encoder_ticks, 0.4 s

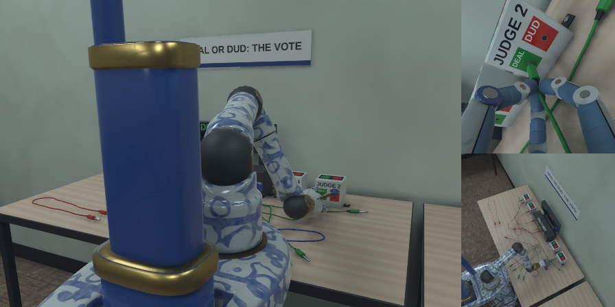R joints -20 72 -27 111 4 -72 -153, 676 -31 40, 97 0 -26, -26 0 -97, 1, tips 0 -9 146, 9 5 146, -6 3 145. Torso joints 505. Base. Camera -570 -325 489, 87 44 -21, 44 -90 -2
1815,2866,1742,3311,2092,1226,302,1,0,-9,146,9,5,146,-6,3,145,505,0,0,2048

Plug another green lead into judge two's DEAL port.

1819,2869,1736,3266,2086,1268,305,0,0,-6,144,3,1,142,-1,0,142,505,0,0,2048
